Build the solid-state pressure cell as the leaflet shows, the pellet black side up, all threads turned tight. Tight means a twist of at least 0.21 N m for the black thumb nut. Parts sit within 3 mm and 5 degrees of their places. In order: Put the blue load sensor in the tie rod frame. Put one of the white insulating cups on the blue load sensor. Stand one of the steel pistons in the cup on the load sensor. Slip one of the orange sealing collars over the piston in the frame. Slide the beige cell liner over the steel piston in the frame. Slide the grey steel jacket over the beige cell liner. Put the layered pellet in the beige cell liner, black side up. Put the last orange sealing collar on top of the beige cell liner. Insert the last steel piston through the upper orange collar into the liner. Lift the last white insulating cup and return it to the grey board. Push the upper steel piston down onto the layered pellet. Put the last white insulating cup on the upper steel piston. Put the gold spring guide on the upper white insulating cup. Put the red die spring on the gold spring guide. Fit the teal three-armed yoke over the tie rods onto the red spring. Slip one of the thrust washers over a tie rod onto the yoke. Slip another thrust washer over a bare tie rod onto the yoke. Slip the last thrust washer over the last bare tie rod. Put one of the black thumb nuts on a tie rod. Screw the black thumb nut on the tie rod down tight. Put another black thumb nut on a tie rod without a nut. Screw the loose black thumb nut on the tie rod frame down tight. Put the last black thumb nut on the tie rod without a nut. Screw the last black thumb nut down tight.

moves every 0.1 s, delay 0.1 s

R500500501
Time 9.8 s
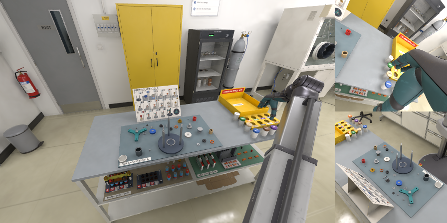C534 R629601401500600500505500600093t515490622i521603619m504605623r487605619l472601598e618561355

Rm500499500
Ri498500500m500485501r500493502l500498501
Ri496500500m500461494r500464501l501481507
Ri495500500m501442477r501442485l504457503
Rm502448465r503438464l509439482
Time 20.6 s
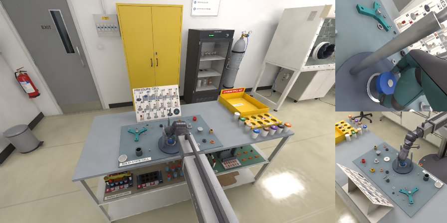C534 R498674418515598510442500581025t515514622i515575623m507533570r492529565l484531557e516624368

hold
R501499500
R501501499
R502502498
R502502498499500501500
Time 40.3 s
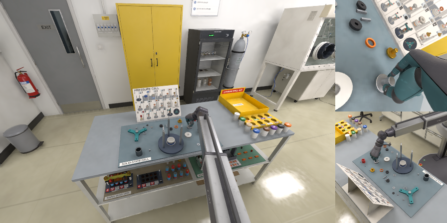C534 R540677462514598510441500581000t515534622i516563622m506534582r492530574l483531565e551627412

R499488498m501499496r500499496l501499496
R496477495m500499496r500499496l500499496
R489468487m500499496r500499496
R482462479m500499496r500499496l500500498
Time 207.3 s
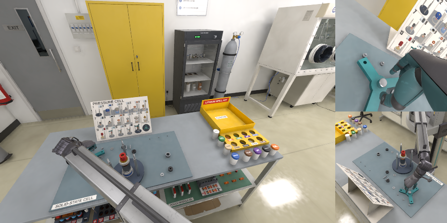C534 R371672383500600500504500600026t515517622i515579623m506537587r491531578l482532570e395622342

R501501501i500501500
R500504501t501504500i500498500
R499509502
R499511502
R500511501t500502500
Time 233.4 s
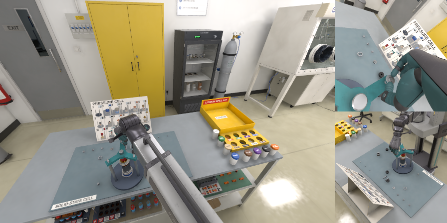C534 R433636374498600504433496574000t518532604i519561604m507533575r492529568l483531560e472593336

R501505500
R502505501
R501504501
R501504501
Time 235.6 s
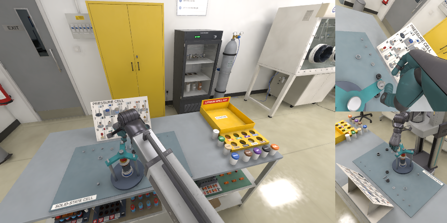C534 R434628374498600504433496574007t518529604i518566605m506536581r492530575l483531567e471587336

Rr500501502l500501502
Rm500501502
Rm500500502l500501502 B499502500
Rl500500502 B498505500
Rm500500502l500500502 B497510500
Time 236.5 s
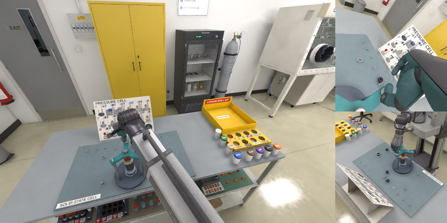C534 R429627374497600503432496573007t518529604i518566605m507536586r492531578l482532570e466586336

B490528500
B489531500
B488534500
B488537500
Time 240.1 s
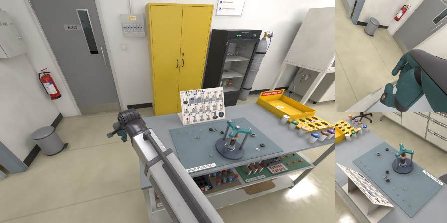C535 R439631372498600504432496573007t518529604i518566605m507536587r492531578l482532570e478590334

hold
hold
hold
hold
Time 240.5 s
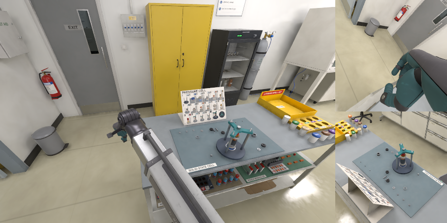C535 R437628374497600503432496573007t518529604i518566605m507536587r492531578l482532570e475587336

R507490502t500498500i500502500
R517481503500501500500t499495500i499505500
R532480504500502500500
R545485506500503500500
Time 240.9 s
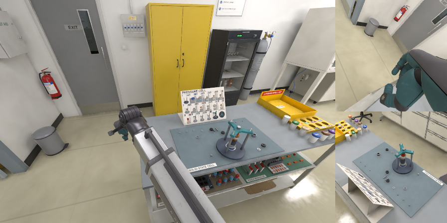C535 R444622374498600504433496574013t517525604i517570605m507536587r492531578l482532570e481582336

R552491507500504500500t500499500
R554495508499504500500
R554498507499504500500
R555500508500504500500
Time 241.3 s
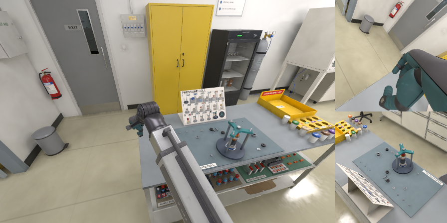C535 R466619377497600503437495578014t517524604i517571605m507536587r492531578l482532570e499581336

R555500508500504499500
R554500507500504499500
R554500507500503499500
R555500507500503499500
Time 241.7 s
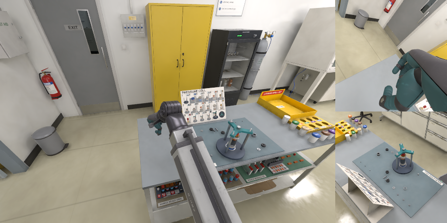C535 R487619379497600504441495581014t517524604i517571605m507536587r492531578l482532570e517581336

R555500508500504499500
R555501508500504500500
R555501508499504500500
R554500507499504499500
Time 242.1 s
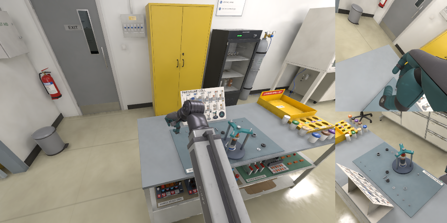C535 R513620383497600504446495584014t517524604i517571605m507536587r492531578l482532570e536582337

R554500508500504499500
R554500508500504499500
R554500507500504499500
R555501507500504499500
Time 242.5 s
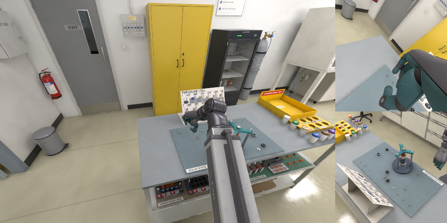C535 R537622383498600504451495587014t517524604i517571605m507536587r492531578l482532570e556584337

R555501508500504499500
R553500508500504499500
R553500507500504499500
R554500507500503500500
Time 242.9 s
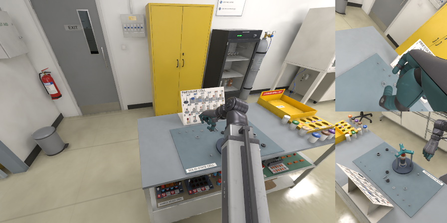C535 R561622386498600504456495590014t517524604i517571605m507536587r492531578l482532570e574584339

R554500508500503500500
R554501508499504499500
R553501507499504499500
R553500507500504499500
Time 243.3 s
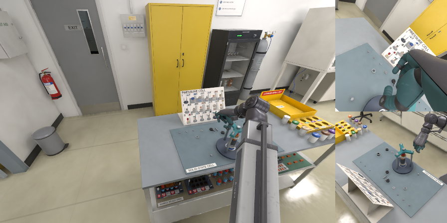C535 R584623389498600504460496592014t517524604i517571605m507536587r492531578l482532570e593583342

R554502508500504499500
R553506508500505499500
R553510507500505500500
R552512507500505500500
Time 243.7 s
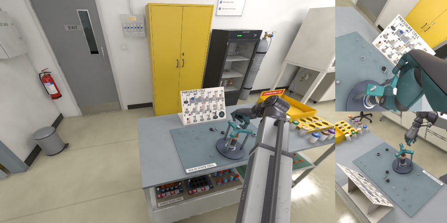C535 R608624392498600504467496594014t517524604i517571605m507536587r492531578l482532570e612584345

R550517507500505499500
R549520507500506499500
R547524506500506499500
R545527506500506499500
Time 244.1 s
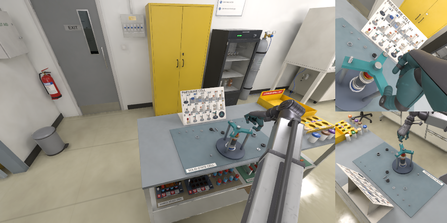C535 R630632394498600504474495597014t517524604i517571605m507536587r492531578l482532570e629591348

R544530506500507499500
R542532506500507499500
R541534506500506499500
R540534506500506499500
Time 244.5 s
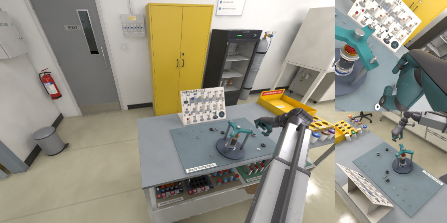C535 R649645396499600504484496599014t517524604i517571605m507536587r492531578l482532570e644603350

R535535505500506499500
R530538504500505500500
R517541503
R506543502500501499500
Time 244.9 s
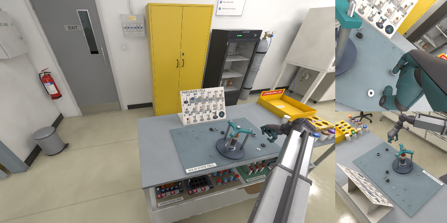C535 R664664398499600504491496599014t517524604i517571605m507536587r492531578l482532570e654617351

R501543501
R499541501
R499534501
R499523501
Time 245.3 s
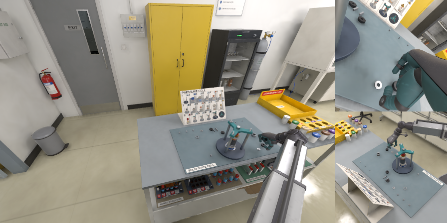C535 R664680398499600504491496600014t517524604i517571605m507536587r492531578l482532570e653632351

R499512500
hold
hold
hold
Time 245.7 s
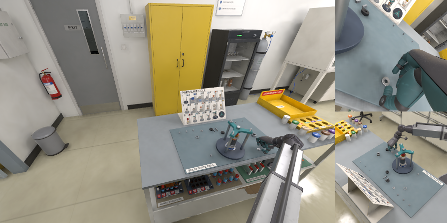C535 R664685398500600504491496600014t517524604i517571605m507536587r492531578l482532570e653634351

R500500501
hold
R499500501
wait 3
R500502501
R499504501
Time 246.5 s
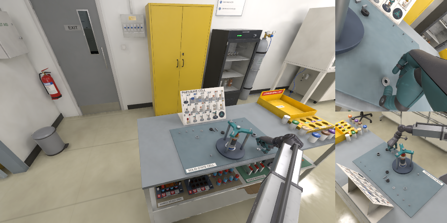C535 R664685398500600504491496600014t517524604i517571605m507536587r492531578l482532570e653635351

R499505501
R499505502
R499505502
R499505501
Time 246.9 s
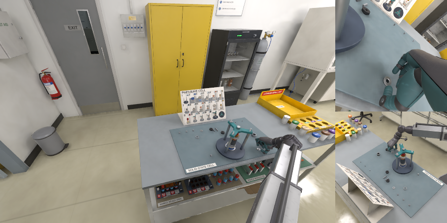C535 R664687399500600504491496600014t517524604i517571605m507536587r492531578l482532570e653636352

R500505501
R500505501
R499505501
R499505500
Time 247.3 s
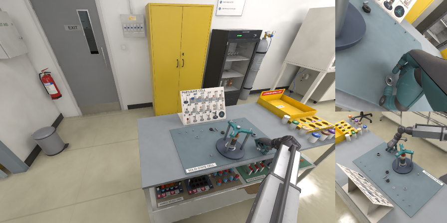C535 R664689399500600504491496600014t517524604i517571605m507536587r492531578l482532570e653638352

R500505500
R500505501
R500500501
hold
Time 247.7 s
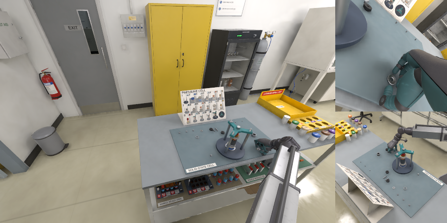C535 R664690399500600504491496600014t517524603i517571605m507536587r492531578l482532570e653639352

R500500501
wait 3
Rt500504500i500497500
Rt501505500i501495500
hold
Ri501495500
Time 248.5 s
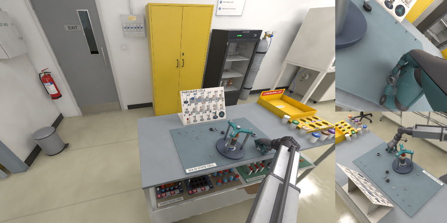C535 R664690399500600504491496600009t517527604i518568605m507536587r492531578l482532570e653639352

Rt500502500i500495499
Ri501495499
Rt500502500i501495499
Ri501495499
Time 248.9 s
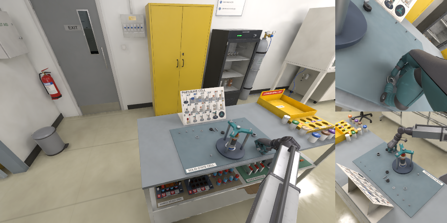C535 R664690399500600504491496600004t518530604i519562605m507536587r492531578l482532570e653639352

Rt500501499i500499499m500500499r500500499
Rt500503498i500498499m500498496r500499496l501499497
R500502501i500499499l501499496
Rt500504499i500496499m500498496r500499496
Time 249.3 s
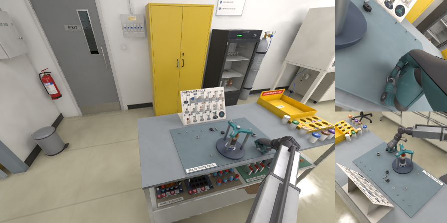C535 R664690399500600504491496600002t518531604i519561604m507535585r492531577l482532569e653639352

R500501501t500503499m500498496r500499496l501499496
Rm500498496r500499496l501500496
Rm500499496r500499496
Rm500499496r500499496l501500498
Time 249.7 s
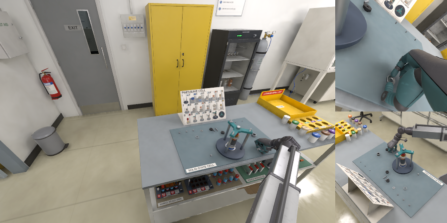C535 R664690399500600504491496600000t518532605i518562605m507533580r492529572l483531563e653639352

hold
Rm500500497r500500497l501500499
hold
R499494501
R498483501
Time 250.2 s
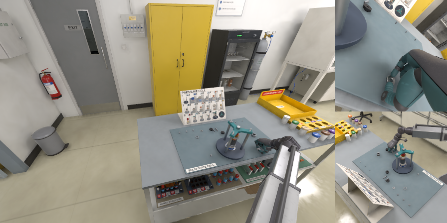C535 R664689399500600504491496600000t518532605i518562605m507533576r492529569l483531561e653638352

R493470500t499501498r500500497
R487459498500499500500i501496498m500501501r499500498l500500501
R482451497500498500500t499501499r499501499l500500502
R479450498500498500500m500501502r499501500
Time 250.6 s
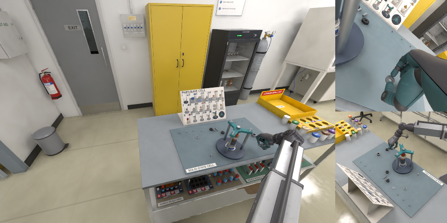C535 R659672398500600504490496599000t518532604i518561605m507533576r492529569l483531561e648623351

R478451498500498500500
R478451497500498501500
R476452497500498501500i501496498
R473452497500498500500i501495497
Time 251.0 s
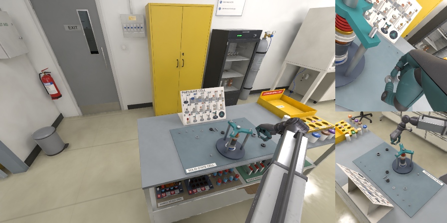C535 R649650396500600505487495599001t518532604i519561605m507534578r492530570l483531562e640605349

R470456496499498500500t500503499i501494497m500500499r500500498l501500500
R465460496499498501500m500499498r500500497
R460467495500497501500t500503498
R455474494l501500500
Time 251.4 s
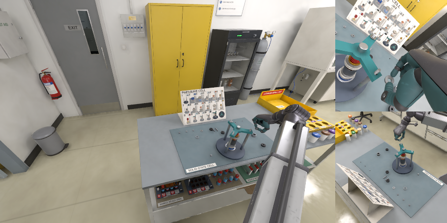C535 R634632394500600504484496599000t518532605i519561605m507533576r492530569l483530561e627590347

R451482493500497500500
R449491493500497500500
R450500493500497501500
R452508493
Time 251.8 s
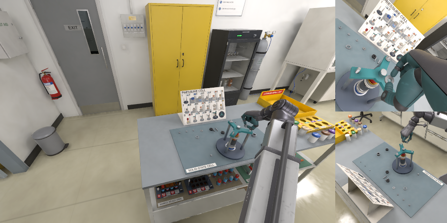C535 R612628391500600504480496598000t518532605i519561605m507533576r492530569l483530561e609587342

R463514495500498501500
R479518498
R492515500t499503498i501496498
Rt499502498m500500501r500500499
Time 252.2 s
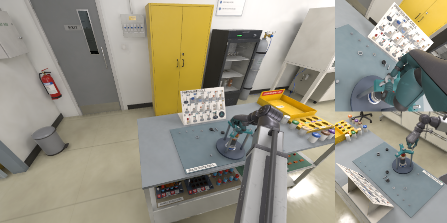C535 R601634389499600505478495598000t518532605i519561605m507533576r492530569l483530561e600593340

Rl501501502
R501500501i500496498m500501502r499500500
hold
R501502501
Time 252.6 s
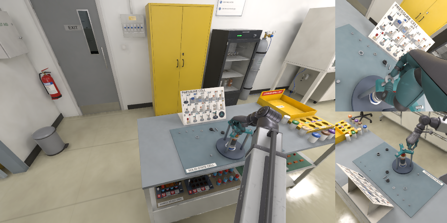C535 R601634389499600505478495598000t518532605i519561605m507533577r491530570l483531562e600593340

R501504500
R501505500
R501505501
R500506501
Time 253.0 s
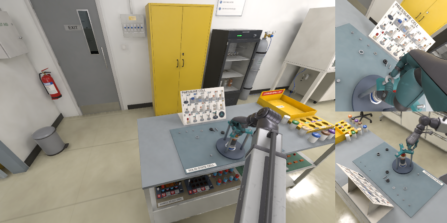C535 R601636389499600505478495598000t518532605i518561605m507534578r491530570l483531562e600595340

R500506501
R500506501
R500506500
R500506500
